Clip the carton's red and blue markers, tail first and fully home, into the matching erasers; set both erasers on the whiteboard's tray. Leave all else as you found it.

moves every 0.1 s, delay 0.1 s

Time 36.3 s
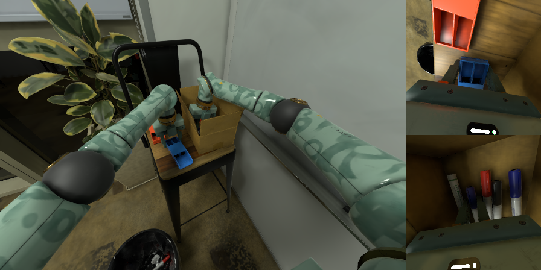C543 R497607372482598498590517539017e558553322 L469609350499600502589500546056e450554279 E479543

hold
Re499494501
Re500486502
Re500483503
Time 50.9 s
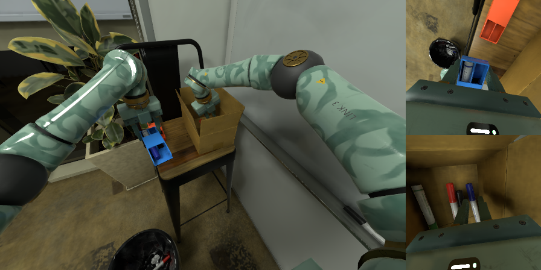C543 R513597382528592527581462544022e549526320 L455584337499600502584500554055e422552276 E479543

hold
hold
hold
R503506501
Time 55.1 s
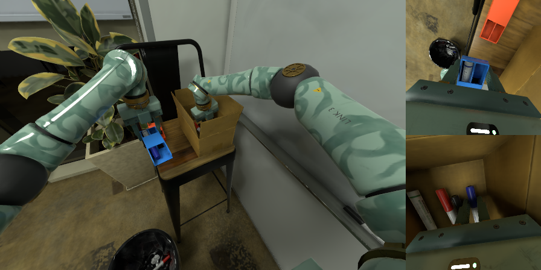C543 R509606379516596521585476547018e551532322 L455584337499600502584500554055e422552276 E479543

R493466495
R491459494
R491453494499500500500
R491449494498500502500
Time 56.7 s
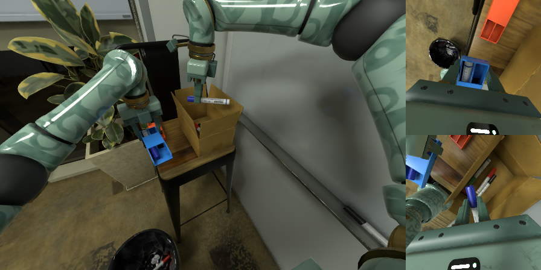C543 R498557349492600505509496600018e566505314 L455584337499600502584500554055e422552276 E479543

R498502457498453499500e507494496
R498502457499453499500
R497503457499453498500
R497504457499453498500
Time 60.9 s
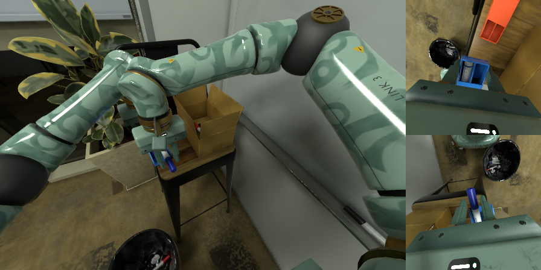C543 R479582306504600494415500448031e546512316 L455584337499600502584500554055e422552276 E480543

R517502472514498509500
R513501478511499507469
R506500489
R499499501501500501500
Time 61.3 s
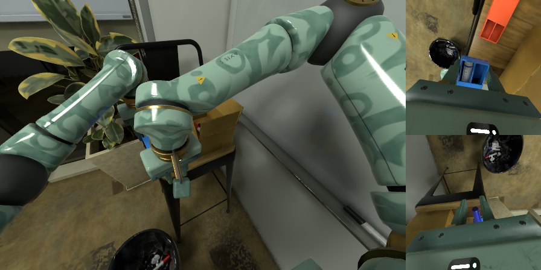C543 R485583296493599512416500447013e553507315 L455584337499600502584500554055e422552276 E479543

R494499509500500500500
R491499514
R488498517
R489498517
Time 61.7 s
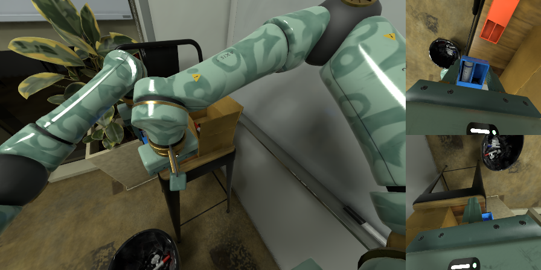C543 R482582300493599512415500447000e552508315 L455584337499600502584500554055e422552276 E479543

R492499514
R494499512
R495499511
R495499511
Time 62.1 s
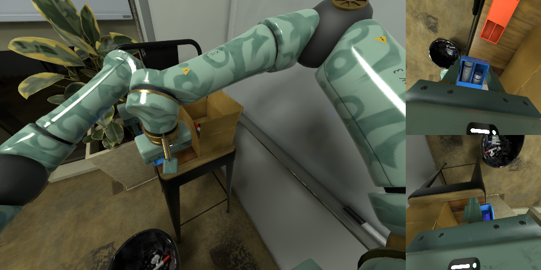C543 R478582307493599512415500447000e550509315 L455584337499600502584500554055e422552276 E479543

R494499510
R494499510
R493499510
R495500507
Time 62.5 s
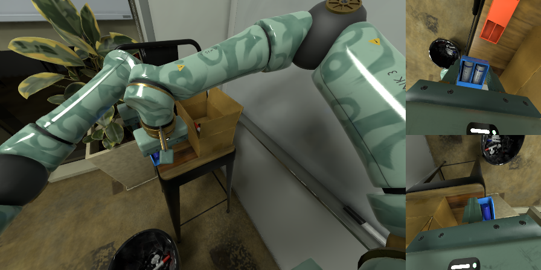C543 R475582312493599511415500447000e548509315 L455584337498600502584500554055e422552276 E480543

hold
hold
R499498502
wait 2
R503498492505500504500
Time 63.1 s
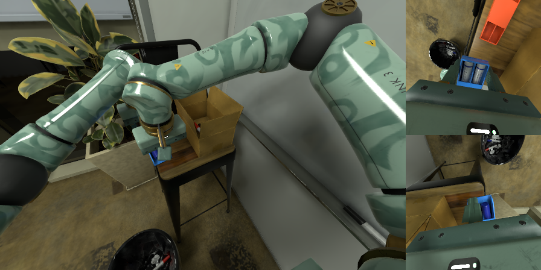C543 R475582312494599511415500447000e548510315 L455584337498600503584500554055e422552276 E480543

R507497484509500506525
R506497485
R501498491502500501540
R500500495500500499526
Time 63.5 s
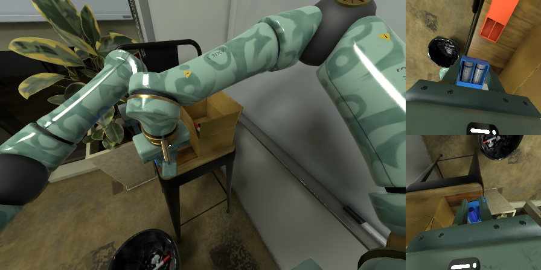C543 R477581307488597519416500446049e550507315 L455584337499600502584500554055e422552276 E479543

R498500496500500500527
R498499495
R497499497
R494500505
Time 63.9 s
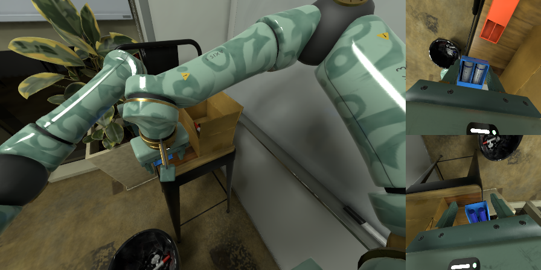C543 R475581306488597519416500446076e549507314 L455584337499600502584500554055e422552276 E479543

R491500513
R489499516
R489499517
R489500517
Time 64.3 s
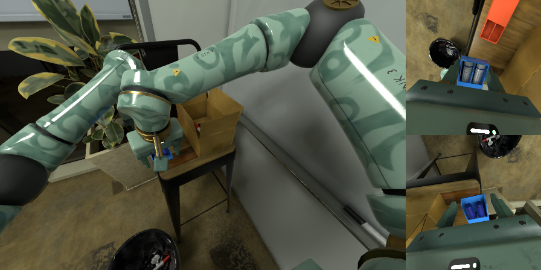C543 R472581311488598519416500446076e547508314 L455584337499600502584500554055e422552276 E479543

R490500516
R494499509
R498499503
hold
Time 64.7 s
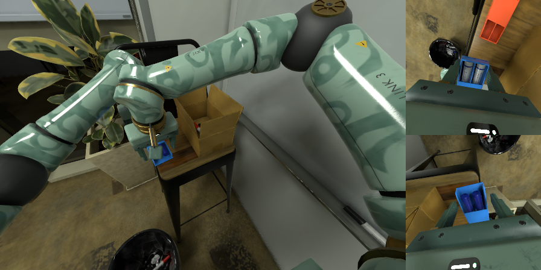C543 R468582317488598519416500446076e544510314 L455584337499600502584500554055e422552276 E480543

R500499499501500500468
R500499499
hold
R500499500
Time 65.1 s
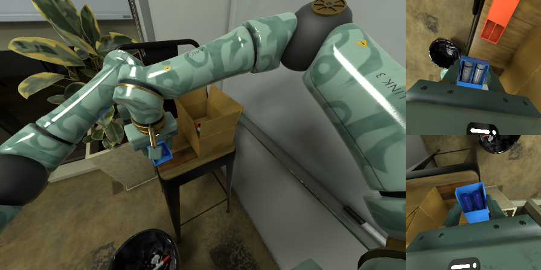C543 R468582317488597519416501446055e544510314 L455584337499600502584500554055e422552276 E480543

hold
hold
hold
L501499499500500500527
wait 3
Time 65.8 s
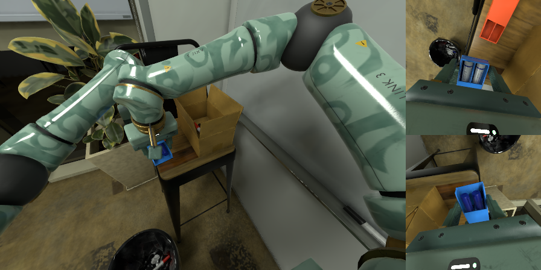C543 R468582317488597519416500446055e544510314 L456584337499600502584500554082e422552276 E479543

L498489502
L494473508e503472504
L488468506500493500500
L481476497500480499500
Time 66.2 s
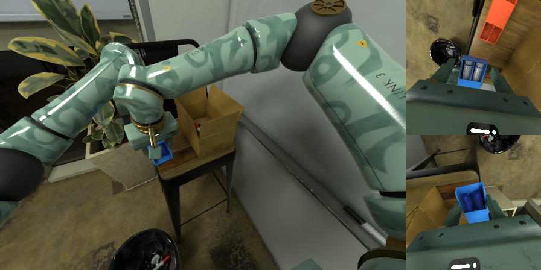C543 R468582317488597519416501446055e544510314 L454577339499600502584500555082e422543276 E480543

R502495496 L474488489499468499500
R507486490 L469495483499460499500
R514474490 L470499481499457499500
R519464497 L474502484499456499500
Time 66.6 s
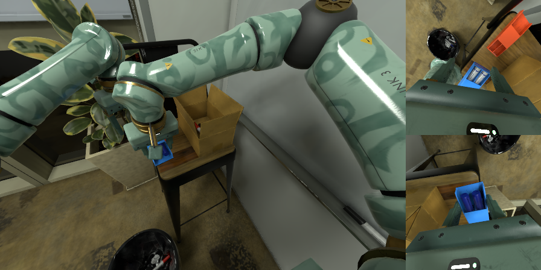C543 R470578315488597519416500446055e548506313 L442573334499600501547500588082e409537271 E480543

R522459505 L483506493500456498500
R523458510 L495510503500455496500e494502497
R525462516500505500500 L506513512501453496500e505506503
R526468523500512500500 L513516518501453496500
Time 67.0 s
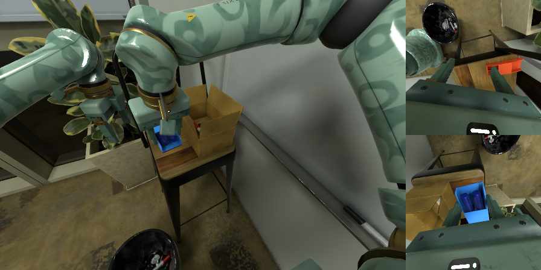C543 R479561317488597519415500447055e559498310 L437576333503600501482500598082e405537269 E479543

R528478531500523500500 L515517521502453496500
R531488540500535500500 L515519522503453497500
R532494547501542499500 L515519522503453497500
R533497550501544499500 L516518522504453497500
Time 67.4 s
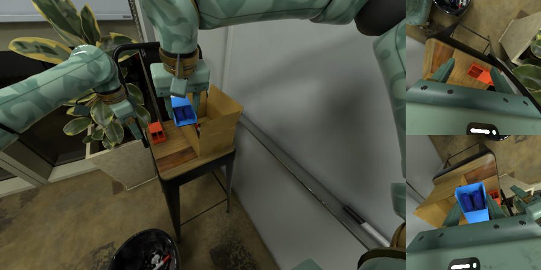C543 R492553332496598522401500485055e565496309 L443584342505600507422500563082e412539273 E480543

R533498551501544500500 L515517521505453498500
R533499550501544500500 L515517521505453500500
R533500549501544500500 L516518522505453500500
R532500548501543500500 L516518522505453500500
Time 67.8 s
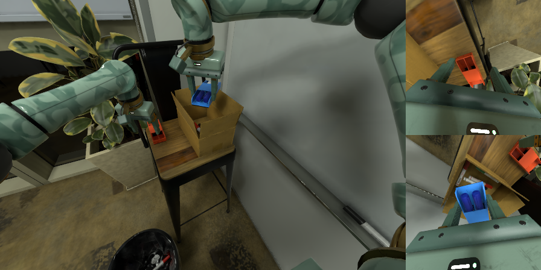C543 R504553351509598520409500541055e565498309 L448591350501599514400500506082e420539276 E480543

R531499543501543499500 L512513516504464501500
R531499536501544499500 L506505507502483501500
R530499527502546499500 L501501501501496500500
R530499518501547499500e489516507
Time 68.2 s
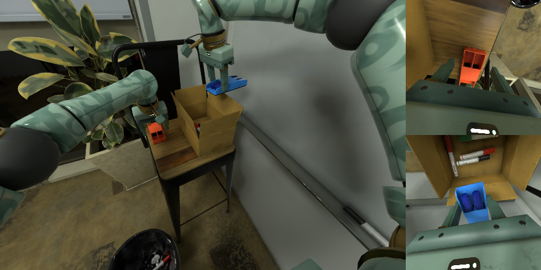C543 R520553371520598508460501592055e556503313 L453596357492598517410500456082e433541279 E479543

R530500511501547499500
R530500506501548500500
R528499503501548500500e499513507 L501499499
R528499503500547500500
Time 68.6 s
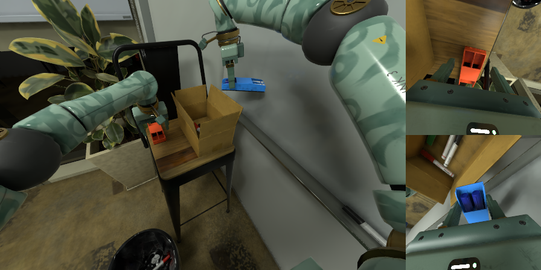C543 R533553376521598493530500595055e555509316 L453597357492598517410500457082e433541279 E479543

R528502503500547499500
R526505503500547499500
R521513502500539499500
R515523502500525499500
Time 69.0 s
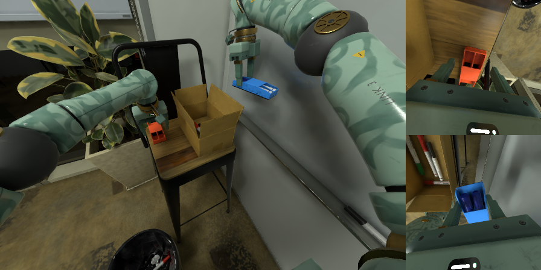C543 R543553376513598482581500559055e554514318 L453596357492598517410500457082e432541279 E480543

R510533501501512499500
R506541500501504499500
R503546500501501498500
R501550500501500498500
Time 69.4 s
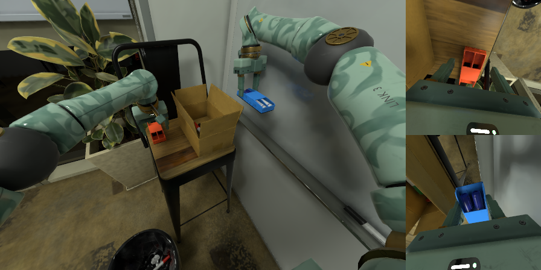C543 R548570377511597480593498538055e565521320 L453596357492598517410500457082e432541279 E479543

R501551500
R501550500501500499500
R501539500
R500518499
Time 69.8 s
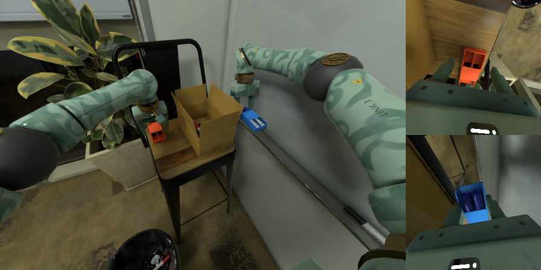C543 R548592378513597481593495538055e569531321 L453596357492598517410500457082e432541279 E479543

hold
hold
hold
R513508505503500492500
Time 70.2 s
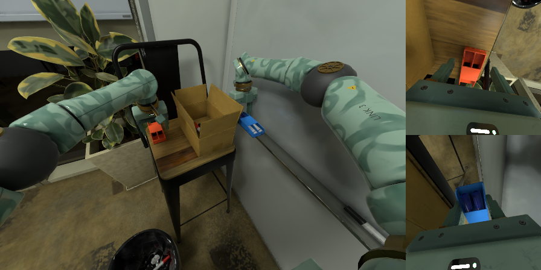C543 R548594378513597481593495538055e569532322 L453596357492598517410500457082e432541279 E479543

R525516509505500485500
R525518509505500485500
R518515507503500489500
R512512504502500494500
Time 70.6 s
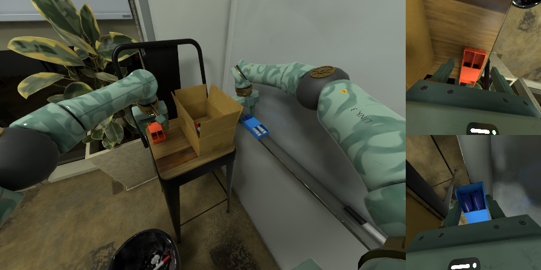C543 R557601381530594487590476537055e566536322 L453596357492598517410500457082e432541279 E480543

R508510502501500497510
R504506500501500499508
hold
hold
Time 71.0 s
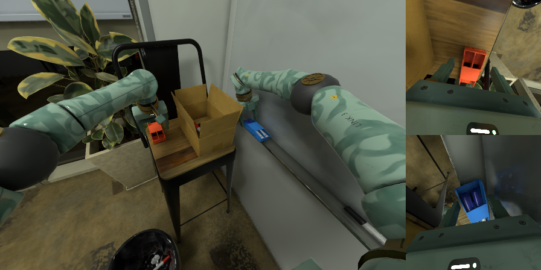C543 R560605382534593488589472536063e566537322 L453596357492598517410500457082e432541279 E479543

R500499500
hold
R499498499
R495487499
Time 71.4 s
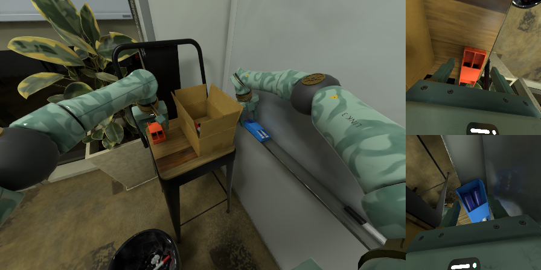C543 R560605382534593488589472536063e566538322 L453596357492598517410500457082e432541279 E479543

R491478497499500501469
R488482485493500506500
R487493473488501510468
R489503472488501511500
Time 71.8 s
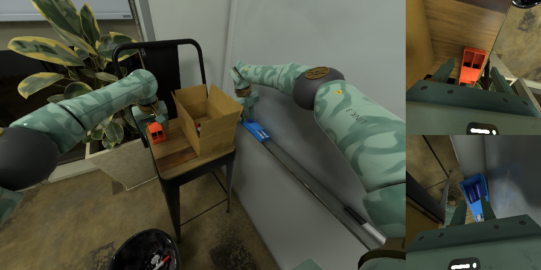C543 R556599378529594482590480538017e568533322 L453596357492598517410500457082e433541279 E480543

R491510476490501509490
R496519486494501505500
R501523496498500501500
R509517502502500495500
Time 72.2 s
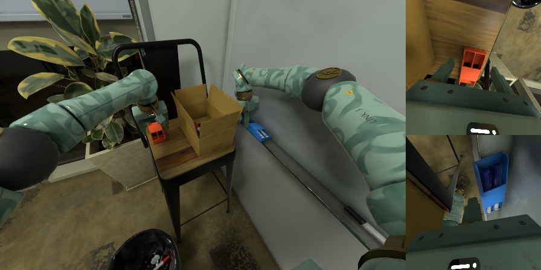C543 R553605370519594471592493538000e571537322 L453596357492598517410500457082e432541279 E479543

R513507505504500491500
R510500504503500493500
hold
hold
